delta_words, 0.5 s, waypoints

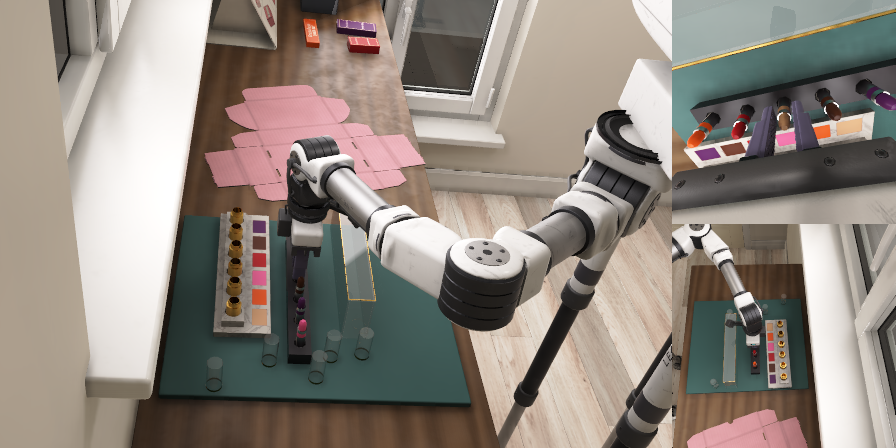R 52 858 925, -1 100 -1, 7 -1 -100, 20. Base. Camera 1723, 8 63 77, 99 -13 0

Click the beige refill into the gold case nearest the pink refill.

R up 9 close 20
